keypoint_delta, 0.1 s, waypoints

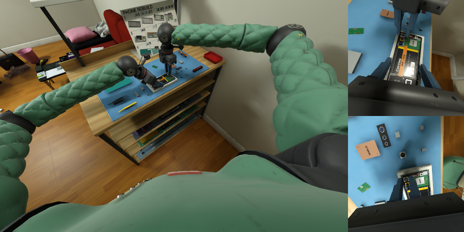R -36 460 645, 0 100 0, 62 0 -79, 17. L -97 468 564, 53 74 42, 62 0 -78, 75. Base. Camera 507, 0 83 55, 100 0 0

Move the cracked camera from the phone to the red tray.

R499505500 L501505501496503502504502494 B500500500
